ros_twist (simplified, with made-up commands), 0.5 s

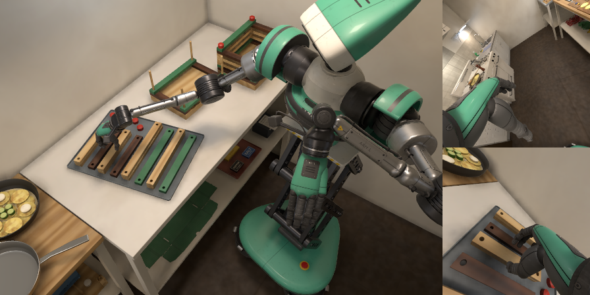R 543 -607 66, -1 0 -100, 46 -89 0, 40, tips 15 19 125, 24 74 126, 6 75 125, -9 40 66, -21 39 60. L 409 198 450, 0 1 -100, -87 -50 0, 96, tips 15 12 123, 21 -106 124, 4 -106 125, -13 -107 122, -28 -104 102. Base. Camera 851 445 1244, -41 -48 -77, -74 67 -3

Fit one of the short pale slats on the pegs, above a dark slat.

right_twist: {linear: {x: -0.019, y: -0.005, z: -0.055}, angular: {x: 0.00, y: 0.00, z: 0.00}}
right_gripper: {position: 0.040}
right_thumb: {thumb_x: 0.000, thumb_y: 0.000, thumb_z: 0.000}
right_index: {index_x: 0.000, index_y: 0.000, index_z: 0.000}
right_middle: {middle_x: 0.000, middle_y: 0.000, middle_z: 0.000}
right_ring: {ring_x: 0.000, ring_y: 0.000, ring_z: 0.000}
right_little: {little_x: 0.000, little_y: 0.000, little_z: 0.000}
left_twist: {linear: {x: 0.000, y: 0.000, z: 0.000}, angular: {x: 0.00, y: 0.00, z: 0.00}}
left_gripper: {position: 0.096}
left_thumb: {thumb_x: 0.000, thumb_y: 0.000, thumb_z: 0.000}
left_index: {index_x: 0.000, index_y: 0.000, index_z: 0.000}
left_middle: {middle_x: 0.000, middle_y: 0.000, middle_z: 0.000}
left_ring: {ring_x: 0.000, ring_y: 0.000, ring_z: 0.000}
left_little: {little_x: 0.000, little_y: 0.000, little_z: 0.000}
cmd_vel: {linear: {x: 0.000, y: 0.000}, angular: {z: 0.000}}
